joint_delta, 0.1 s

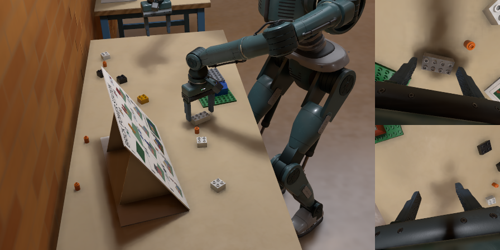R joints 105 82 -104 116 -88 90 -36, 372 -379 170, 0 0 -100, 94 -34 0, 71. L joints 92 11 -116 84 -85 65 -21, 464 19 33, 0 -1 -100, 100 -3 0, 82. Torso joints 332. Base. Camera 1271 1176 977, -45 -69 -58, -82 57 -4

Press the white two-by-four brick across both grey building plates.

L488497494494491491501500 B500500500
